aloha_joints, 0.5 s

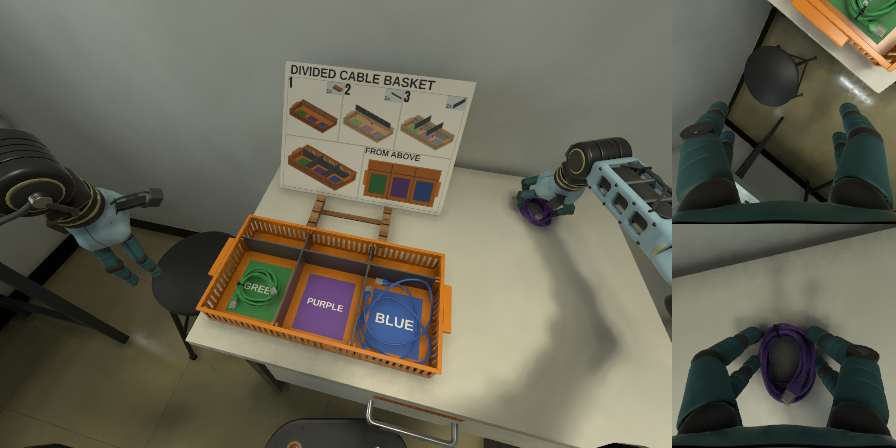R joints 55 50 -51 56 55 -64 118, 622 -503 785, 37 -18 -91, -44 -90 0, 47, tips 19 -32 131, 19 31 131, -19 38 132, -19 -34 131. L joints 84 87 -84 131 -106 82 -114, 420 340 912, 30 9 -95, -88 -35 -31, 112, tips 19 66 131, 19 -66 131, -19 -67 131, -19 66 131. Torso joints 630. Base. Head 0 52. Camera 128 0 1324, 62 0 -79, 0 -100 0
[1.473, 1.525, -1.461, 2.285, -1.848, 1.425, -1.990, 1.00, 0.019, 0.066, 0.131, 0.019, -0.066, 0.131, -0.019, -0.067, 0.131, -0.019, 0.066, 0.131, 0.952, 0.872, -0.893, 0.970, 0.962, -1.115, 2.054, 0.42, 0.019, -0.032, 0.131, 0.019, 0.031, 0.131, -0.019, 0.038, 0.132, -0.019, -0.034, 0.131, 0.630, 0.000, 0.000, 0.000, -0.001, 0.902]

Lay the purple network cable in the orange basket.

[1.473, 1.527, -1.461, 2.286, -1.848, 1.424, -1.990, 1.00, 0.019, 0.066, 0.131, 0.019, -0.066, 0.131, -0.019, -0.066, 0.131, -0.019, 0.066, 0.131, 1.014, 0.928, -0.861, 1.076, 0.970, -1.248, 2.068, 0.43, 0.019, -0.032, 0.131, 0.019, 0.032, 0.131, -0.019, 0.023, 0.129, -0.019, -0.018, 0.128, 0.631, 0.000, 0.000, 0.000, -0.002, 0.903]
